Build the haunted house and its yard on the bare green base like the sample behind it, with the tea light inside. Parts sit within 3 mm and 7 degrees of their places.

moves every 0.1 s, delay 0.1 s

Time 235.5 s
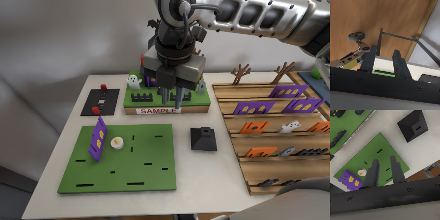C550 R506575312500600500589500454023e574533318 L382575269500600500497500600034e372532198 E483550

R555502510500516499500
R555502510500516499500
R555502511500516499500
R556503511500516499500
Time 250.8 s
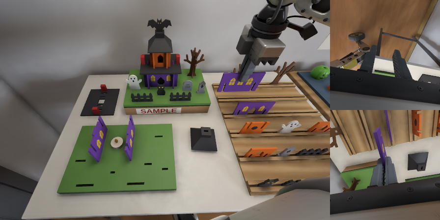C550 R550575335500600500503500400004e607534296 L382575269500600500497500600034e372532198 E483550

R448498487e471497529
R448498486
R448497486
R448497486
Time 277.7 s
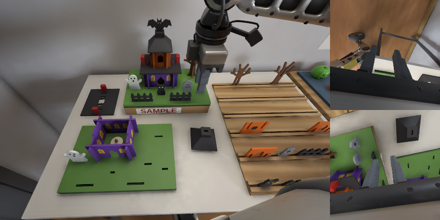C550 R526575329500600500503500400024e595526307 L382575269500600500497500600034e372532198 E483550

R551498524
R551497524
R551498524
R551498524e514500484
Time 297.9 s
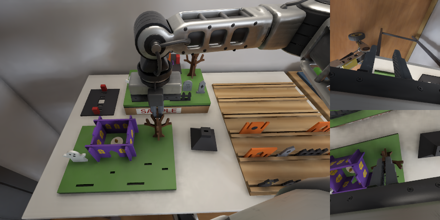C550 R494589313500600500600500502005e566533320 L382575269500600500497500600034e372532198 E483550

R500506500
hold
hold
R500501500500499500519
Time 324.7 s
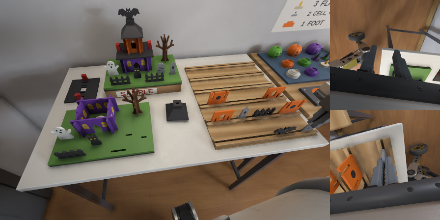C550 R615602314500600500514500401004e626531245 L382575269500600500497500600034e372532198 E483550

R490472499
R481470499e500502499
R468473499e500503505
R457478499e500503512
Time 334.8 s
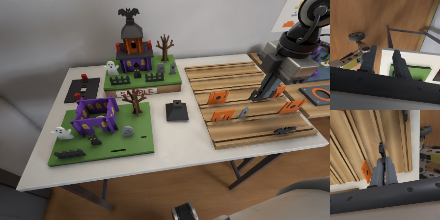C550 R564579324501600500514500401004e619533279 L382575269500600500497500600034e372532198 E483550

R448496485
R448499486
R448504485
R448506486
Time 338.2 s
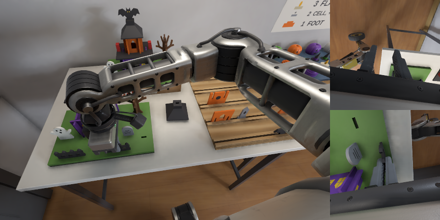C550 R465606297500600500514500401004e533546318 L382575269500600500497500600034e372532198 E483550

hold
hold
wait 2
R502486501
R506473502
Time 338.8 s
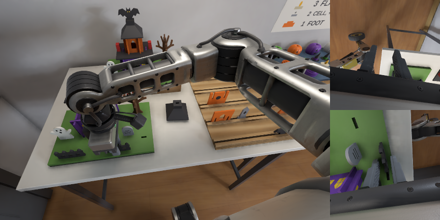C550 R465605296500600500514500401023e534545318 L382575269500600500497500600034e372532198 E483550

R519469506
R534473510
R544480513
R548486514
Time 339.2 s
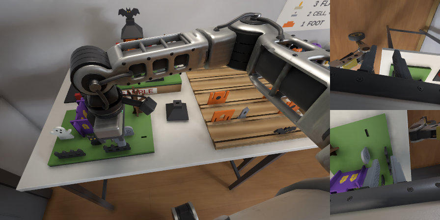C550 R473594299500600500514500401023e542540320 L382575269500600500497500600034e373532198 E483550

R550491515
R551494516
R551495516e556492490
R550496515
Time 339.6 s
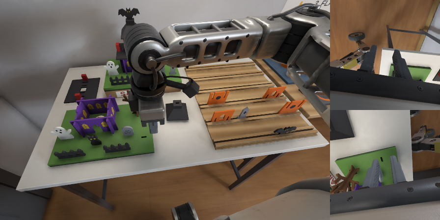C550 R494590305500600500514500401023e565537320 L382575269500600500497500600034e372532198 E483550

R550497515
R551496516
R551496515
R551497515
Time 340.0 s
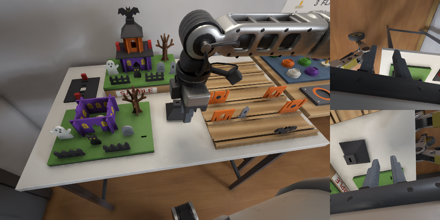C550 R516587312500600500514500401023e588534312 L382574269500600500497500600034e372531198 E483550

R551497516
R551496516
R550496516
R550498515e528495465
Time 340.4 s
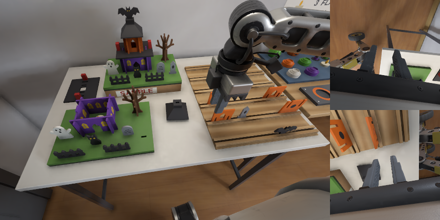C550 R541585320500600500514500401023e610534293 L382574269500600500497500600034e372531198 E483550

R550502515
R548506515
R537513511
R523517507
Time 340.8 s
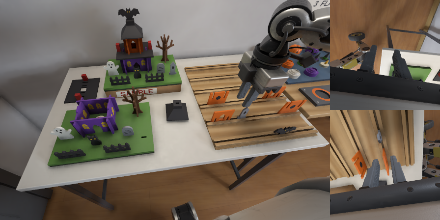C550 R560587325500600500514500401023e617533282 L382575269500600500497500600034e372532198 E483550

R510512503
R503505501
hold
hold
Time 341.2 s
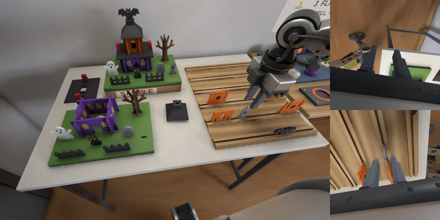C550 R566592327500600500514500401023e619534278 L382575269500600500497500600034e372532198 E483550

R499510500
R499521500
R500525501
R500522501
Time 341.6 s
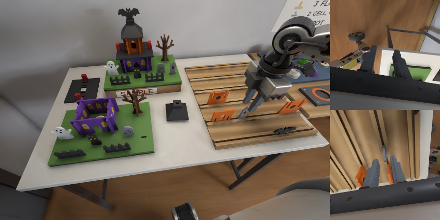C550 R566598327500600500514500401023e619535279 L382575269500600500497500600034e372532198 E483550

R500513500
hold
hold
R500500500501500500476
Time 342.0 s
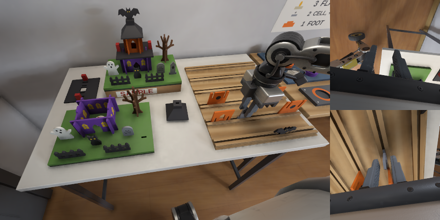C550 R566602327500600500514500401023e619535279 L382575269500600500497500600034e372532198 E483550

hold
R500500500500500500500
hold
hold
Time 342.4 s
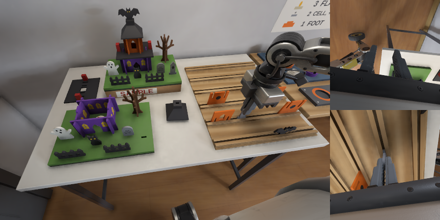C550 R566602327500600500514500401004e619535279 L382575269500600500497500600034e372532198 E483550

hold
R499490500
R498478499
R494465498
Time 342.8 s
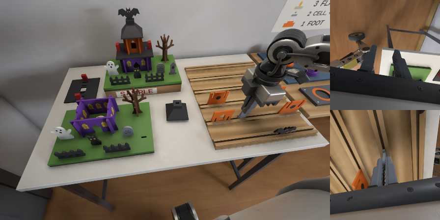C550 R566599327500600501514500401004e619535279 L382575269500600500497500600034e372532198 E483550

R488459497
R477461495
R467468492
R457479490e481494531 Le499500500
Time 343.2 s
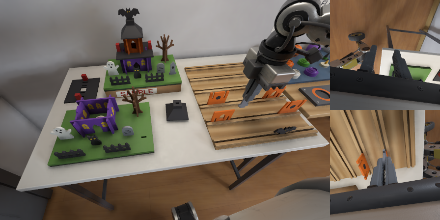C550 R556581325500600501514500401004e616533285 L382575269500600500497500600034e372532198 E483550

R450488489
R447496488
R446503487
R446508487
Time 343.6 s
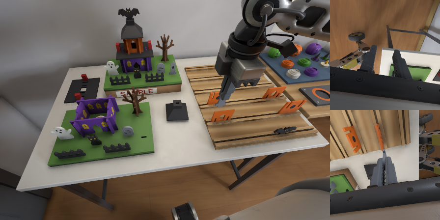C550 R534579320501600500514500401004e603532301 L382575269499600500497500600034e372532198 E483550

R446510488
R447511488e453502531
R447512488e451501527
R447512488
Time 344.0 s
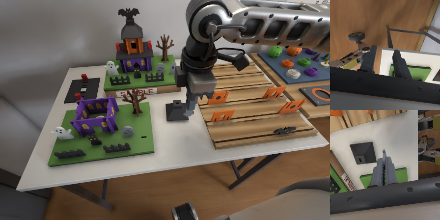C550 R514583315501600500514500401004e588533312 L382575269499600500497500600034e372532198 E483550

R447513488
R449516488
R452520488
R464523492
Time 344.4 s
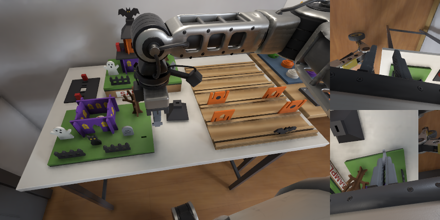C550 R489591309501600500514500401004e559536321 L382575269499600500497500600034e372532198 E483550

R478524495
R490515498
R498505499
hold
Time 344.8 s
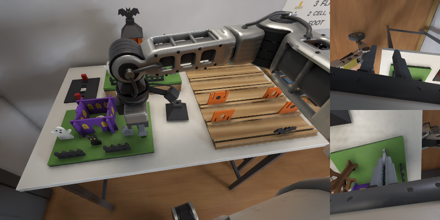C550 R483597308500600500514500401004e553540321 L382575269500600500497500600034e372532198 E483550

hold
R500500501
R500502501
R500504500
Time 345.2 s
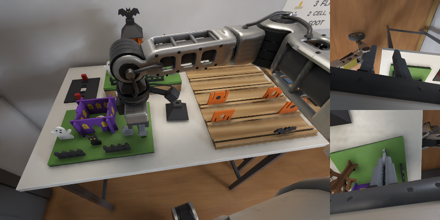C550 R483597308500600500514500401004e554540321 L382575269500600500497500600034e372532198 E483550

R500506500
R500506500
R500506500
R500506500
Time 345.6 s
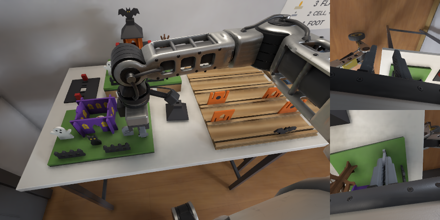C550 R483600308500600500514500401004e554542321 L382575269500600500497500600034e372532198 E483550

R500506500
R500504500
hold
hold
R500501500500500500520
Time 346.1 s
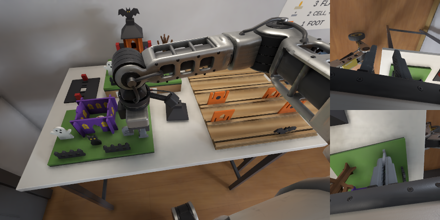C550 R483601308500600500514500401004e553542321 L382575269500600500497500600034e372532198 E483550

hold
hold
hold
hold
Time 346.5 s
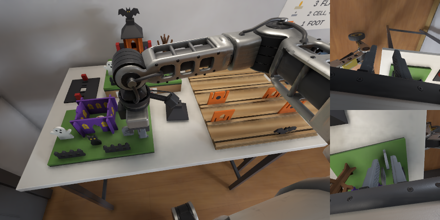C550 R483602308500600500514500401024e553542321 L382575269500600500497500600034e372532198 E483550

hold
hold
R502485501 L505503514
R505471503 L511507528500499500500
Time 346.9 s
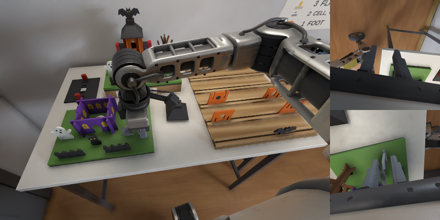C550 R483601308500600500514500401024e553542321 L382575269500600500496500600034e372532198 E483550

R515466509 L516509540
R527469515 L519510546500498500500
R537476521 L520511548500498500500e502484551
R544483525 L520511548500498500500
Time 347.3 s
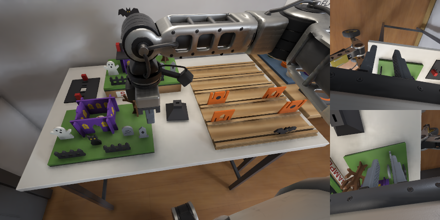C550 R491587313500600501514501401024e561536321 L389579287500600500494500600034e371526215 E483550

R547489526 L519511549501498500500
R548493526 L520511549501498500500
R548496527 L520511549501498500500
R548498528e539496480 L519511549e521498549
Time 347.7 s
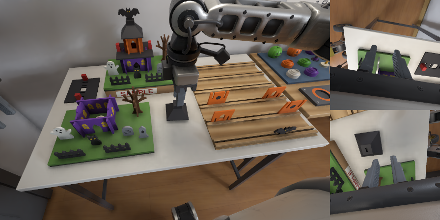C550 R514583325500600500514500401024e585533313 L399584311500600500491500600034e377522243 E483550

R548499528 L519511549500498500500
R548498527 L519511549501498500500
R548498527 L519512549501498500500
R546499526 L519512548501498500500
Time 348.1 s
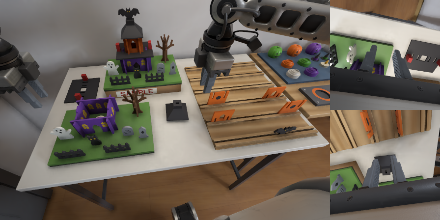C550 R535582337500600500514500401024e599533304 L407590332500600500488500599034e389524263 E483550

R538503521 L519516547500498500500
R528506515 L517520544500498500500
R515505509 L512523533
L506523520
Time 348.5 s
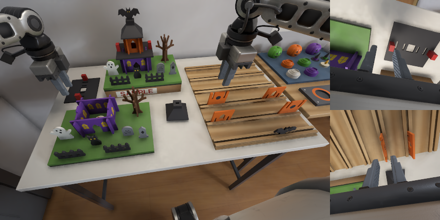C550 R548584344500600500514500401024e604533299 L415598349500600499486501599034e408532279 E483550

L502514508501500500500
L500505502
hold
hold
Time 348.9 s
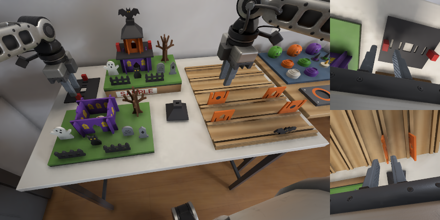C550 R548584344500600500514500401024e604534300 L415601352500600500486500599034e411535281 E483550

hold
hold
L500499501
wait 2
L499500500
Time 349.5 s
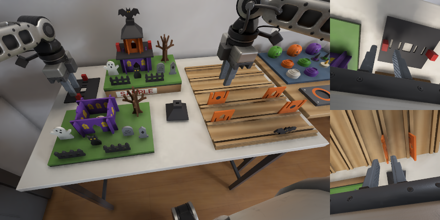C550 R548584344500600500514500401024e604534300 L415601352500600500486500599034e411535281 E483550

hold
hold
L500510500
L500519500
